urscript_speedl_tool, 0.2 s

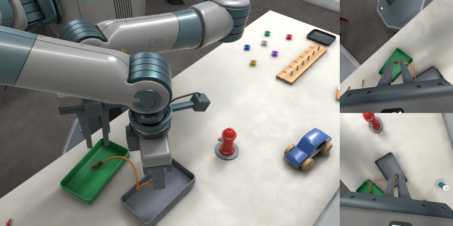R -44 559 351, 0 100 0, 14 0 -99, 11. L -189 568 466, -11 99 -2, 96 11 26, 27. Camera 1429, -3 72 69, 100 4 0

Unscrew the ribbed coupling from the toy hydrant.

speedl(in_tool([-0.022, -0.027, -0.043, 0.01, 0.00, -0.17]), a=5) # right
rq_move(254) # right
speedl(in_tool([0.091, 0.024, -0.017, 0.00, 0.00, 0.00]), a=5) # left
rq_move(202) # left
